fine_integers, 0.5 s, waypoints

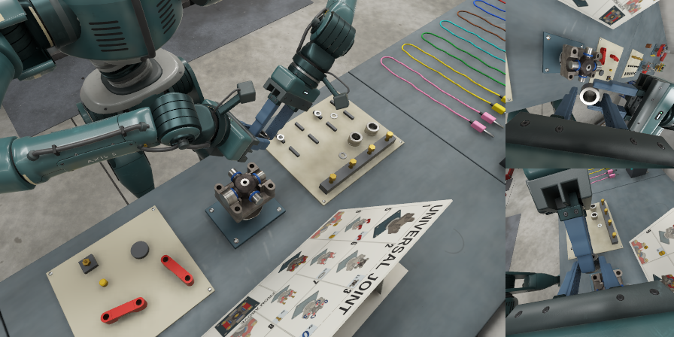R 447 53 209, 1 70 -71, 100 -1 1, 34. L 446 73 211, -1 -70 -71, -1 -71 70, 45. Base. Camera 761 -211 716, -43 35 -83, 62 78 1
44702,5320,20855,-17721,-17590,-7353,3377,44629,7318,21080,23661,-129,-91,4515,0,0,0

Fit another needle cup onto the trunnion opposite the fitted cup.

44936,5482,21313,-19602,-15605,-6182,2839,45544,13923,20445,25082,-142,-61,4515,4,1,0
